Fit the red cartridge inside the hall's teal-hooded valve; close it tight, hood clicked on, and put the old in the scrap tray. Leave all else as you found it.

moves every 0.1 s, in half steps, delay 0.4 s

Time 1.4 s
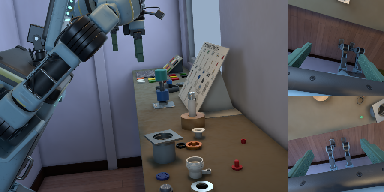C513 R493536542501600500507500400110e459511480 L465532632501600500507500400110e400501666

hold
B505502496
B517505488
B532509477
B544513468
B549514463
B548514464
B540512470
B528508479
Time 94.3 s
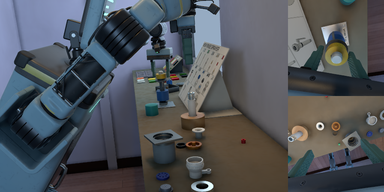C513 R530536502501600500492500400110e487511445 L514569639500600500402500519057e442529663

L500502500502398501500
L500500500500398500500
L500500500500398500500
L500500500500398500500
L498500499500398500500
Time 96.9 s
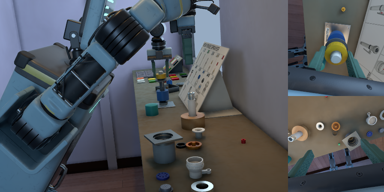C513 R530536502501600500492500400110e487511445 L513569639500600500600500494047e438507649

L502500499498600499500
L502500499498600499500
L502500499498600499500
L502500499498600499500
L503500497498600499500
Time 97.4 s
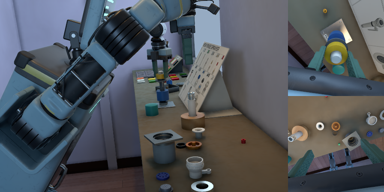C513 R530536502501600500492500400110e487511445 L513569639500600501569501428047e439516656

L503500497498600501500
L503500497498602501500
L503500497496602501500
L504500495496600501500
L504500495498600501500
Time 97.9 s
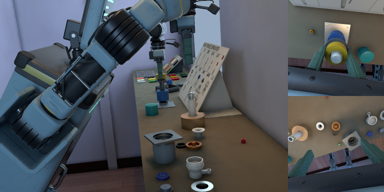C513 R530536502501600500492500400110e487511445 L513569639500600501482501402047e441527662

L502500494498602501500
L502500494498602501500
L502500494498600501500
L502500494497600503500
L502500494497602503500
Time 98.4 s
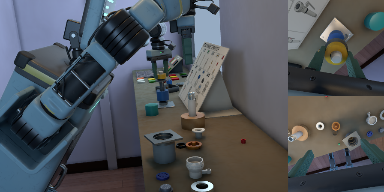C513 R530536502501600500492500400110e487511445 L513570639500600501409501459047e444534665

L502500494498596501500
L501500496499584502500
L503500497500570500500
L505500497500556500500
L503500497500542500500
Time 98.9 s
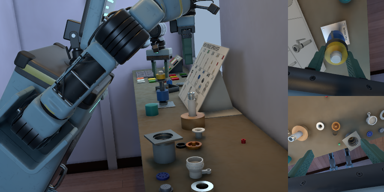C513 R530536502501600500492500400110e487511445 L513570639500600500418500557048e445539666

L503500497498522499500
hold
hold
L501500498500500500500
hold
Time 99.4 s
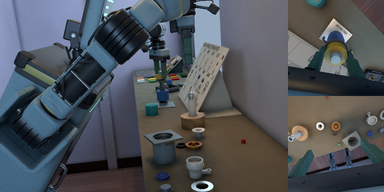C513 R530536502501600500492500400110e487511445 L513570639500600500454500589047e446540666

hold
hold
L501500498500500500525
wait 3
L500496500500498500500
L501478498500488500500e495466490
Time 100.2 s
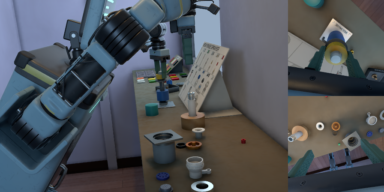C513 R530536502501600500492500400110e487511445 L513570639500600500456500590054e446540666

L500458494500474500500e487436480
L491444474500464500500e483424472
L479444452500460500500e485434473
L467468426500462500500e486452477
L462496410500462500500
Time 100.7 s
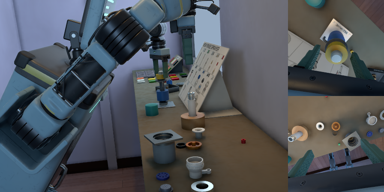C513 R530536502501600500492500400110e487511445 L514568639500600500453500588072e446537666

L460524409500462500500
L461546414500462500500
L468570430500462500500
L477588450498462499500e511510505
L486592469498462501500
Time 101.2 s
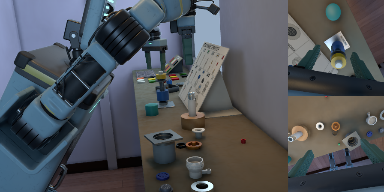C513 R530536502501600500492500400110e487511445 L507558624500600500425500566072e441521659

L492584483498462501500
L496562493498462499500
L499540498501466498500
L500520500500480500500
hold
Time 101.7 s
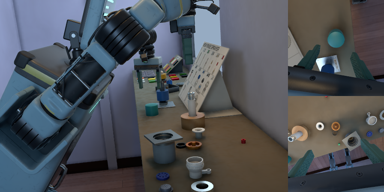C513 R530536502501600500492500400110e487511445 L500577607500600501406499535072e443520658

hold
hold
L502516501501500498500
L501534502
L499546502
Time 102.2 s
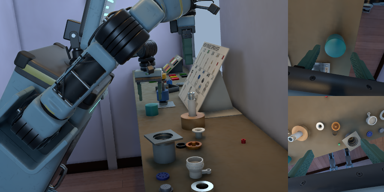C513 R530536502501600500492500400110e487511445 L499587606499600500401499511072e444520658

L500550500
L500542500
L500528500
L500514500
hold
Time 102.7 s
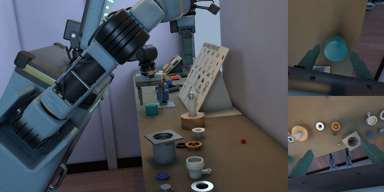C513 R530536502501600500492500400110e487511445 L499593606500600500401500511072e446523659

hold
hold
L500498500500500500460
L500500500500500500460
L500500500500500500460
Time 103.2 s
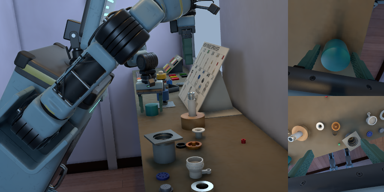C513 R530536502501600500492500400110e487511445 L499600606500600500401500511072e448525660

L500500500500500500490
L500490500500500500490
L502472501500500500490
L502446501
L500424500
L499410502e473470486
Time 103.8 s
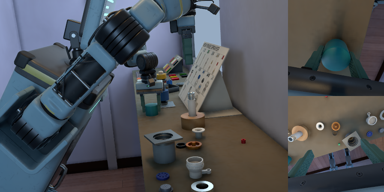C513 R530536502501600500492500400110e487511445 L499600606500600500401500511055e448525660

L503404505e474466482
L507402512
L512406524
L517416540
L525430557
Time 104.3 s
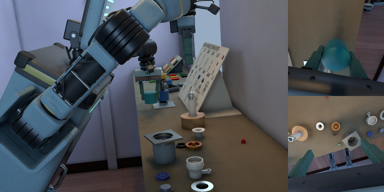C513 R530536502501600500492500400110e487511445 L499584607500600500401500512055e443520658

L533450574
L537470586
L536486585
L532496576
L526504560
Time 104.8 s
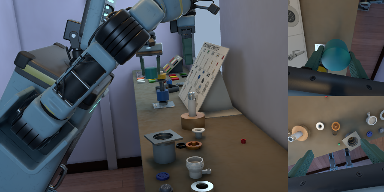C513 R530536502501600500492500400110e487511445 L503559615500600499401500512055e438516656

L517506540e506502502
L510506524
hold
hold
hold
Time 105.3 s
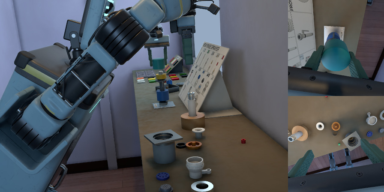C513 R530536502501600500492500400110e487511445 L512555636500600499401500512055e441520658

L501512498
L501524498
L501530498
L500528500
L500526500
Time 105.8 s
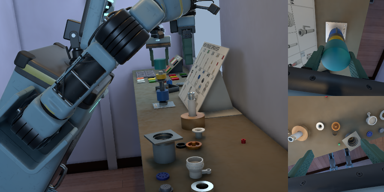C513 R530536502501600500492500400110e487511445 L513556639500600500401500512055e441520658

L500526500
L500526500
L500524500
L500518500
L500514500
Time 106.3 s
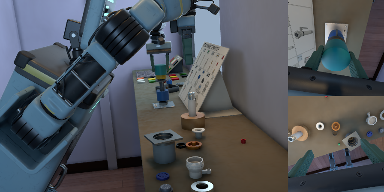C513 R530536502501600500492500400110e487511445 L513563639500600500401500512055e441524661

L501510498
hold
hold
L501514498
L501518498
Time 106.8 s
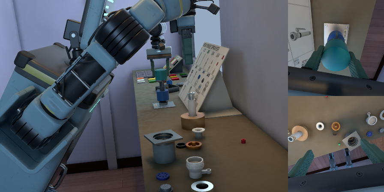C513 R530536502501600500492500400110e487511445 L513568639501600500401501512055e441527662

L501522498
L501526498499500502500
L501528498
hold
hold
L501532498
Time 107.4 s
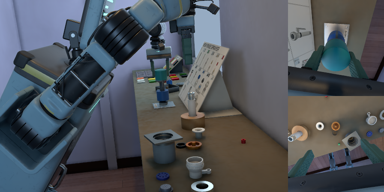C513 R529536502501600500492500400110e487511445 L513568639501600501401501511055e441528663

L501534498
L501538498
L501540498
hold
L501538498
hold
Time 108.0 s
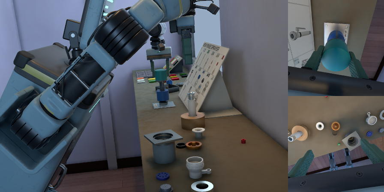C513 R529536502501600500492500400110e487511445 L513569639501600501401501511055e441528663

hold
L501520498
L501506498
L501500498
L501496498
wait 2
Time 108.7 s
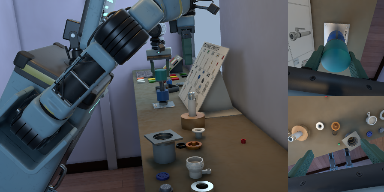C513 R530536502501600500492500400110e487511445 L513569639501600501401501511055e441528663

L500500500500500500500
hold
hold
hold
L500500500500500500517
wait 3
L501492498499500502500
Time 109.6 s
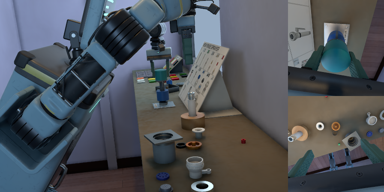C513 R530536502501600500492500400110e487511445 L513569639501600501401501511055e441528663

L501472498
L501448498499500502500
L500424500
L497414497
L489420488
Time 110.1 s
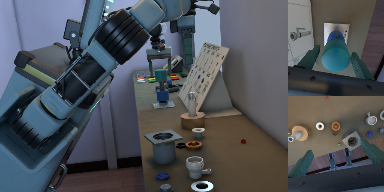C513 R530536502501600500492500400110e487511445 L513568639500600501401500511072e441527662

L484438483
L483462480
L484484483
hold
L499500498
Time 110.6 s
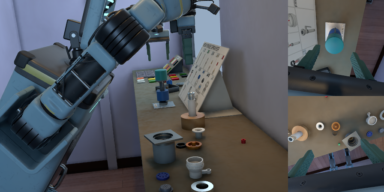C513 R530536502501600500492500400110e487511445 L512547637500600500401500512072e441517657

L500500500
hold
hold
hold
hold
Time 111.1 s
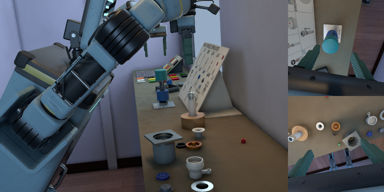C513 R530536502501600500492500400110e487511445 L509544634500600500401500512072e440515655

hold
hold
hold
hold
hold
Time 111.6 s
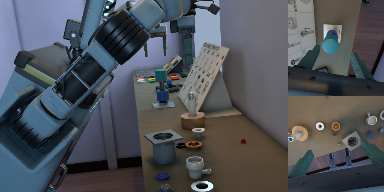C513 R530536502501600500492500400110e487511445 L509544634500600500401500512072e440515655

done
